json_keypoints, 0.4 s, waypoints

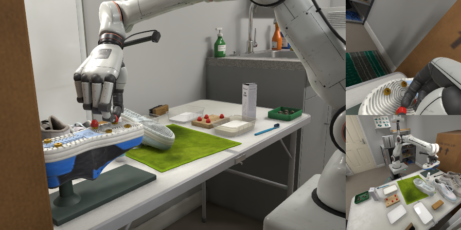R 548 275 856, -2 2 -100, -54 84 3, 2, tips 24 48 155, 26 83 157, 9 62 105, -14 57 94, -31 55 84. Base. Camera -112 767 1072, 66 -71 -24, -74 -67 -3
{"arm": {"points": [550.4, 272.5, 975.9, 553.6, 265.7, 855.6, 541.5, 284.6, 856.3], "thumb": [24.2, 48.3, 154.9], "index": [25.9, 82.5, 157.1], "middle": [8.7, 61.5, 105.0], "ring": [-13.7, 57.2, 94.0], "little": [-30.6, 55.1, 84.5]}, "base": [0.0, 0.0, 0.000]}

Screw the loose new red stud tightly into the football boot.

{"arm": {"points": [550.6, 272.3, 975.7, 552.8, 266.4, 855.4, 542.2, 283.4, 856.0], "thumb": [24.2, 51.0, 153.7], "index": [25.8, 78.5, 155.3], "middle": [8.8, 61.5, 101.0], "ring": [-13.7, 57.2, 90.0], "little": [-29.6, 56.1, 81.5]}}
